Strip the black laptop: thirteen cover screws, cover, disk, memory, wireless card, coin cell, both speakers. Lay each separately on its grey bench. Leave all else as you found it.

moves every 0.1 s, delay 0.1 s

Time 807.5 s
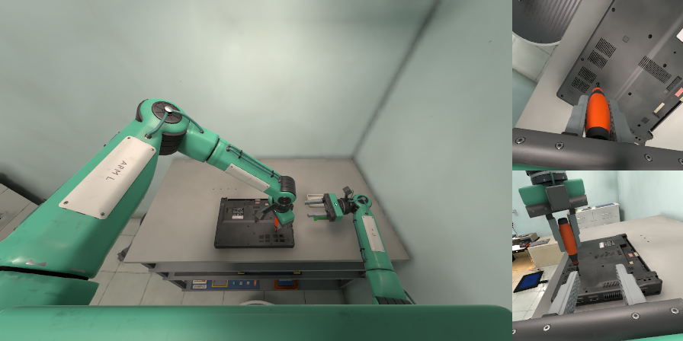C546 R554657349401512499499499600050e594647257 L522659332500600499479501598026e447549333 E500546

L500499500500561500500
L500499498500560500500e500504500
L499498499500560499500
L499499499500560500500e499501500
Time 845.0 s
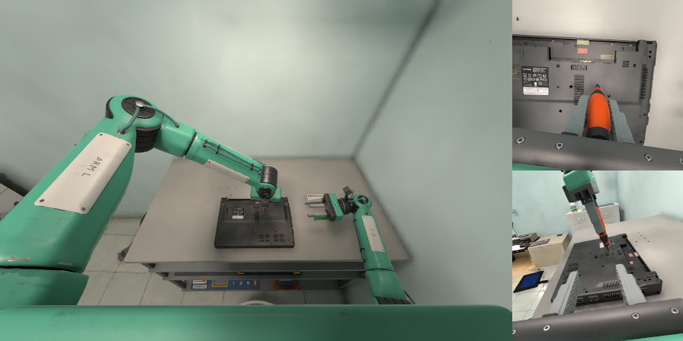C546 R555657349401512499499500600050e594647257 L515656349503599516595502468026e437547333 E500546

L543498479493553507500e537510499
L542501479493548506500e537516497
Re500500503 L539501481494541505500e537517496
L530503484495528503500e528518497
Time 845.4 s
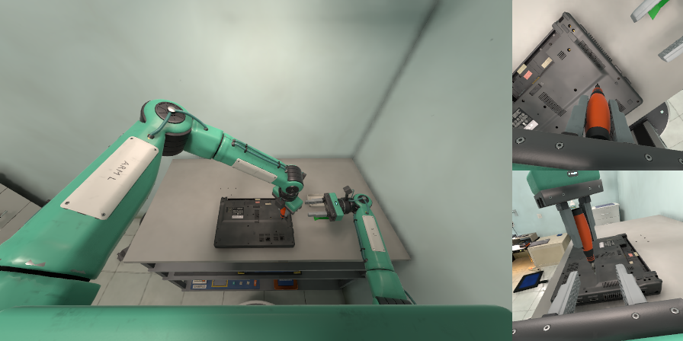C546 R554656349401512499499500600050e594647257 L533654340500600504551503414026e453550332 E500546

L520503489496517500500e519512497
L508504494e508508499
Le502503499
L499498499500500500500
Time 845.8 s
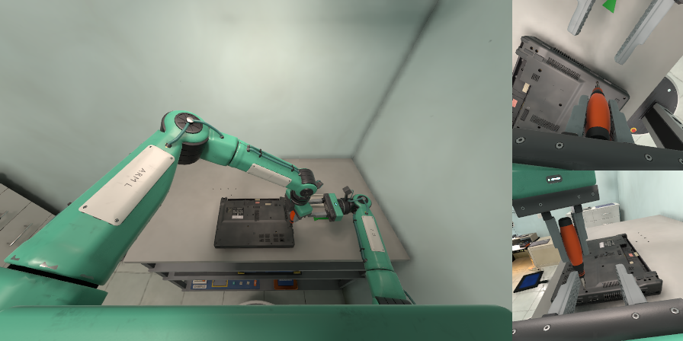C546 R554656349401512499499500600050e594647257 L539656338500600500537500407026e458554332 E500546

hold
L499500499
L499503499
L499506499
